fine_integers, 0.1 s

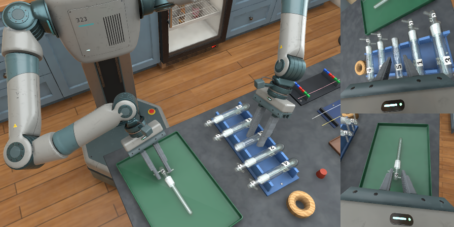R 613 50 28, 54 23 -81, 20 -97 -14, 30. L 624 384 60, 32 -42 -85, -95 -11 -31, 44. Camera 998 -59 904, -55 20 -81, 35 94 -1
61284,5009,2794,-28060,-2252,-8692,2965,62413,38351,5984,21200,-20427,8336,4373

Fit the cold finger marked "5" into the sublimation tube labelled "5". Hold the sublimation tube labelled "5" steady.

61264,5045,2723,-28069,-2251,-8687,0,62393,38389,5945,21202,-20427,8335,1183
